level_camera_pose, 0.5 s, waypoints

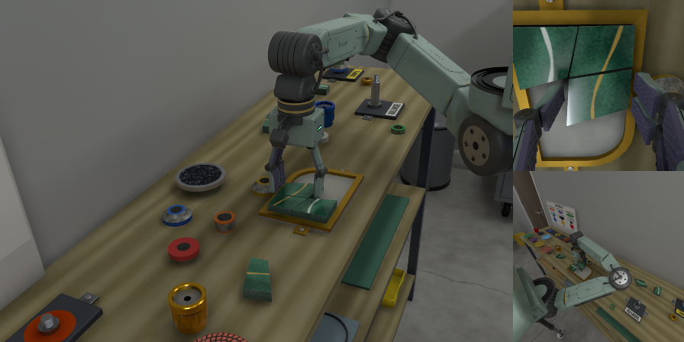R 48 489 818, 0 100 0, -89 0 46, 69. Base. Camera 526, -3 49 87, 100 6 0
R512622454500600500411500546069 B500500500

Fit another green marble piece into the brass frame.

R512609452500600500408500540084
